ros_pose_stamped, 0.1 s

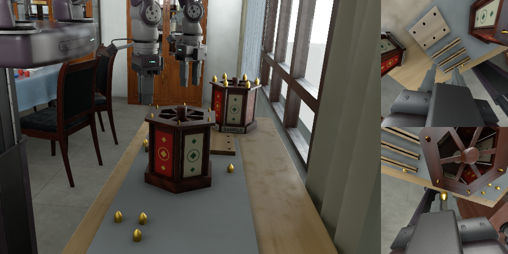R 319 -7 226, 0 -1 -100, 51 -86 1, 17. L 423 221 232, -1 -1 -100, -70 -71 1, 40. Base. Camera 497 -927 471, -5 94 -32, 100 7 4
right_pose: {position: {x: 0.3193, y: -0.0069, z: 0.2259}, orientation: {x: 0.964, y: 0.267, z: 0.000, w: 0.004}}
right_gripper: {position: 0.0170}
left_pose: {position: {x: 0.4233, y: 0.2205, z: 0.2318}, orientation: {x: 0.925, y: -0.379, z: -0.003, w: 0.004}}
left_gripper: {position: 0.0403}
base: {forward: 0.0000, left: 0.0000, turn_left: 0.000}

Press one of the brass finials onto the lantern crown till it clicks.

right_pose: {position: {x: 0.3411, y: 0.0175, z: 0.2301}, orientation: {x: 0.964, y: 0.267, z: 0.000, w: 0.000}}
right_gripper: {position: 0.0087}
left_pose: {position: {x: 0.4237, y: 0.2208, z: 0.2315}, orientation: {x: 0.925, y: -0.379, z: -0.002, w: 0.004}}
base: {forward: 0.0000, left: 0.0001, turn_left: 0.000}
